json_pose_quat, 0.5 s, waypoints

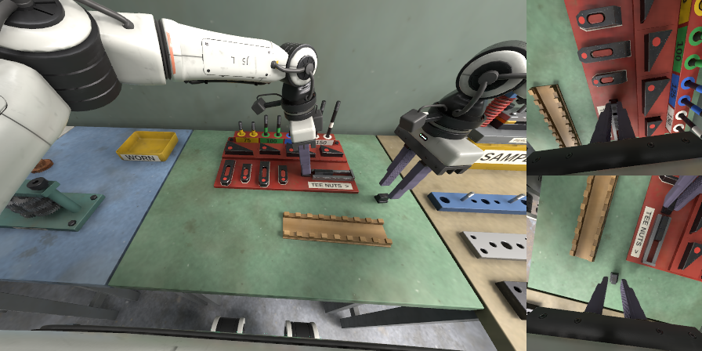R 431 -296 52, 0 0 -100, 99 13 0, 29. L 501 -97 44, 0 -25 -97, 100 0 0, 12. Base. Head 3 48. Camera 149 4 392, 67 3 -74, 5 -100 0
{"right": {"position": [0.431, -0.296, 0.052], "rotation": [0.000, 0.660, 0.751, 0.000], "gripper": 0.029}, "left": {"position": [0.501, -0.097, 0.044], "rotation": [0.088, 0.702, 0.701, -0.088], "gripper": 0.012}, "base": [0.000, 0.000, 0.000], "head": [0.051, 0.836]}

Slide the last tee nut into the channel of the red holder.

{"right": {"position": [0.431, -0.295, 0.029], "rotation": [0.000, 0.656, 0.754, 0.000]}, "left": {"position": [0.501, -0.112, 0.039], "gripper": 0.000}, "head": [0.049, 0.836]}
